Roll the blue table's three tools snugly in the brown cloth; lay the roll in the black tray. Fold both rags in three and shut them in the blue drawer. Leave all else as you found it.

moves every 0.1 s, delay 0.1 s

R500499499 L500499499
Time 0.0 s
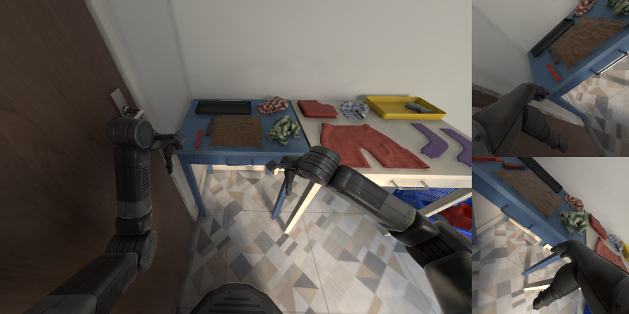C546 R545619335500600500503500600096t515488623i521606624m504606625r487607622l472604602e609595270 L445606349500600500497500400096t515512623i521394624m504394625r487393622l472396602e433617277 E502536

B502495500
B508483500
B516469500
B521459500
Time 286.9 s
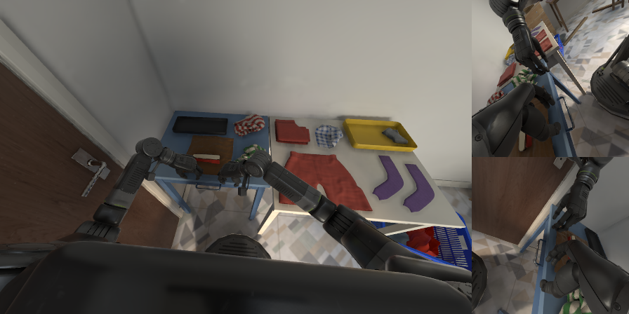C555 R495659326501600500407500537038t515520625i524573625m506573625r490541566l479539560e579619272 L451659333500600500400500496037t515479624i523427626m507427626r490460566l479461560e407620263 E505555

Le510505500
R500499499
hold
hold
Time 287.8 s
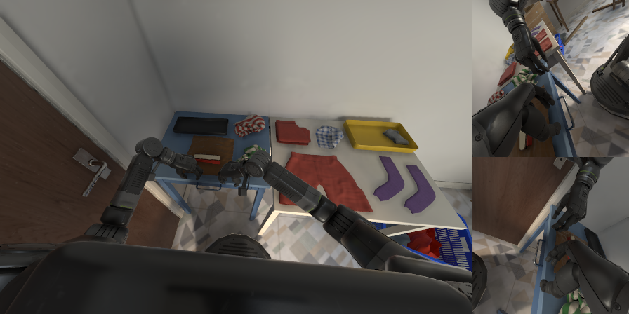C555 R494659326500600501407500537038t515520625i524573625m506573625r490541566l479539560e579619273 L451659334500600501400500496037t515479624i523427626m507427626r490460566l479461560e411623263 E505555

B544510525
B543510524
B534508519
B518504511
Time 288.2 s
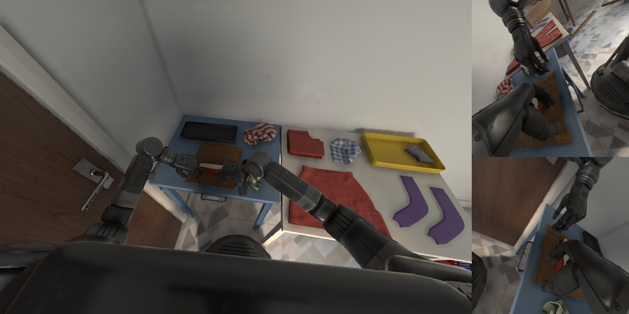C555 R494659325500600500407501537038t515520625i524573625m506573625r490541566l479539560e579619268 L451660333500600500400500496037t515479624i523427626m507427626r490460566l479461560e412623259 E505555

hold
hold
hold
hold
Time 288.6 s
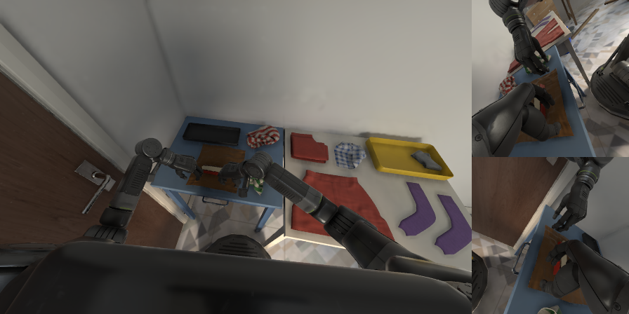C555 R495659325501600501407500537038t515520625i524573625m506573625r490541566l479539560e580619273 L451658333500600501400500496037t515479624i523427626m507427626r490460566l479461560e411623262 E505555

hold
hold
hold
hold
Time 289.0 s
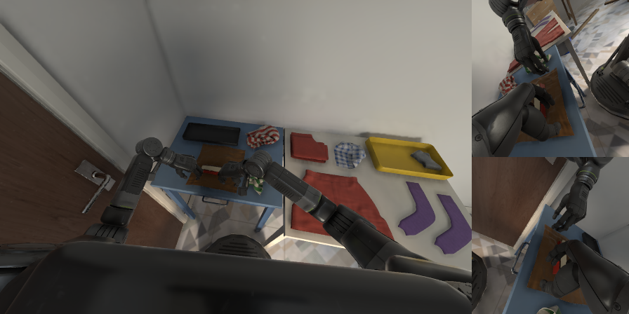C555 R495659325501600500407500537038t515520625i524573625m506573625r490541566l479539560e579619272 L451659333500600500400500496037t515479624i523427626m507427626r490460566l479461560e412623262 E505555

hold
R500507499 L500506499
R499515500500500501500 L500515501
R499520500 L499520502500501499500
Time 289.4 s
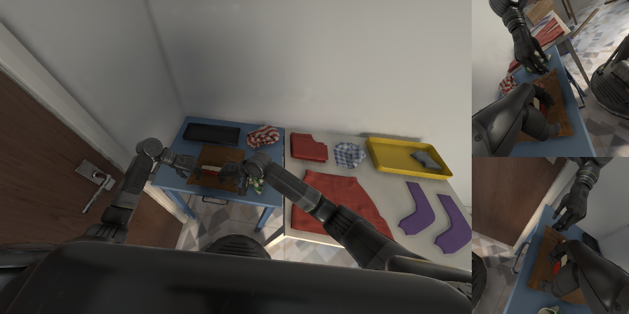C555 R494661326501600500407500537038t515520625i524573625m506573625r490541566l479539560e579619272 L451661334500600500400500496037t515479624i523427626m507427626r490460566l479461560e411623262 E505555

R499519500 L499520502
R499519500501500501500 L499519502
R499519500501501502500 L500519501
R500515500 L500514501
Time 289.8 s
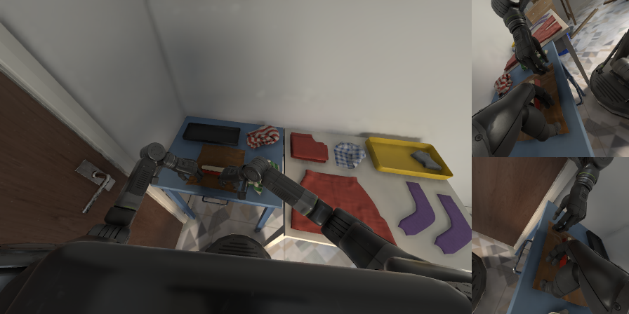C555 R494669326499600501407499537038t515520625i524573625m506573625r490541566l479539560e578621270 L450669334501600500400501497037t515479624i523427626m507427626r490460566l479461560e413623262 E505555

R501509500 L501509500
R501506500 L501506500
R501506499 L501505499
L500503499
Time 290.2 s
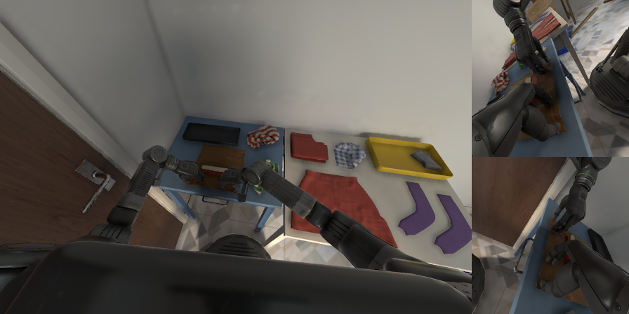C555 R494673326498600501408498538038t515520625i524573625m506573625r490541566l479539560e577622269 L450673335501600500400501497037t515479624i523427626m507427626r490460566l479461560e414624262 E505555

hold
hold
L501499500
hold
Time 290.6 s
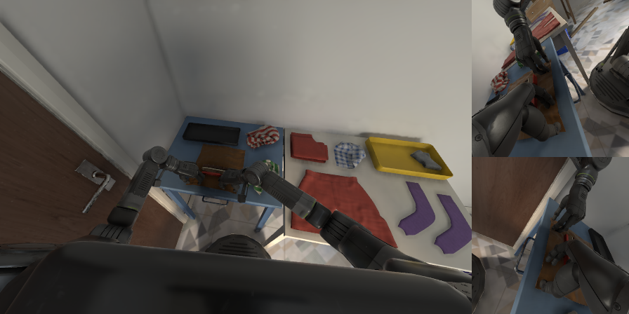C555 R494674326498600501408498538038t515520625i524573625m506573625r490541566l479539560e577622269 L450674335501600500400501497037t515479624i523427626m507427626r490460566l479461560e414624262 E505555

hold
hold
hold
R500501500 L501500499500500499500
R500502500 L501502499
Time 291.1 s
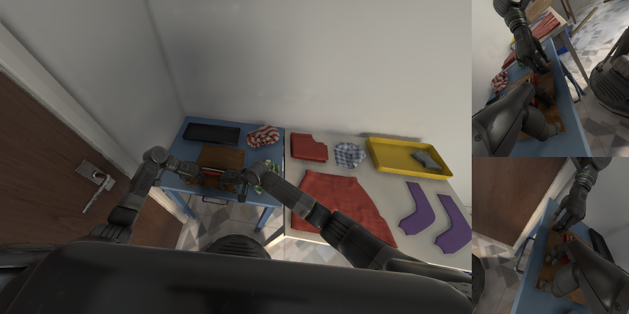C555 R494674326498600501408498538038t515520625i524573625m506573625r490541566l479539560e577622269 L450674335501600500400501497037t515479624i523427626m507427626r490460566l479461560e414624262 E505555

R500503499 L501503499
R501503499 L501503500
Rt500501500
hold
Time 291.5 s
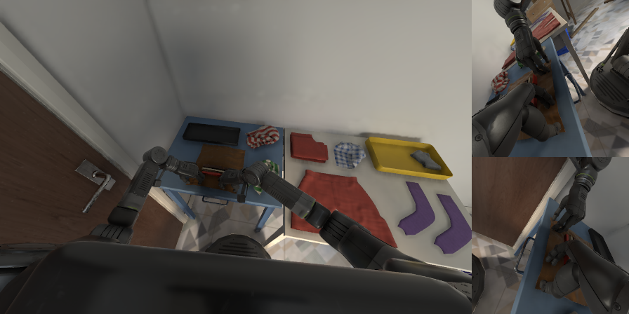C555 R493674326498600501408498538039t515520624i524573625m506573625r490541566l479539560e576622269 L450674335502600500400502497038t515480624i523427626m507427626r490460566l479461560e414624263 E505555

L500503499i501499500
L500503499500500500500t500498501i501501500m500502500
R500503500t501508499i500496499m500496499r500500499 L501502499t500495500i500504499m499504499r500500499l500500499
Rt502517497i499492499m500492498r500500497l500500498 L502503499t501487498i499509499m499508498r500500497l500500498
R499502500t503529492i499487497m500487496 L503503500t502476493i498513497m499512496l501500497
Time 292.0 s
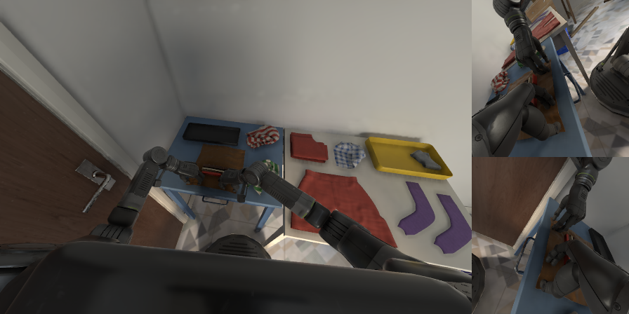C555 R493674327498600501408498538033t515523624i524571625m506571625r490540565l479539559e576622269 L450674335501600501400501497033t515478624i524430625m506430625r490460566l479461559e414624263 E505555

R499502500t503532488i498484496m500485495r500500497l501500497 L503502500t503472490i498514496m500513495r500500497
R499501500t502520491i499487496m500489496r500500497 L502501500t502482494i499512497m500510497r500500497l501500497
R499501500t500506498i499492498m500494499l501501497 L502501499t500495499i500506499m500505500
R499501500t500503500i499494499m499497500r500500497 L503501499t498520508i502491503m501491505r499500502l499500503
